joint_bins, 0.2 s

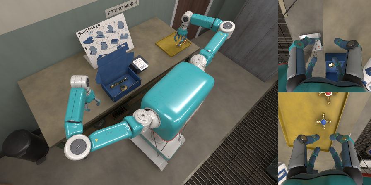R joints 88 112 -87 106 107 -83 -127, 351 -548 946, 1 1 -100, -74 68 0, 40, tips 0 -27 123, 26 0 123, 0 27 123, -26 0 123. L joints 93 97 -68 120 -67 97 83, 360 379 1019, 1 1 -100, 80 60 1, 68, tips 0 41 123, 40 0 123, 0 -40 123, -40 0 123. Torso joints 354. Base. Camera -107 496 1820, 33 -40 -85, -73 -69 3

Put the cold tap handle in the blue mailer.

119 127 123 111 129 136 108 81 128 128 128 128 128 128 128 128 128 128 128 128 128 128 128 128 128 128 128 139 128 128 128 128 128 128 128 128 128 128 128 128 128 128 128 128
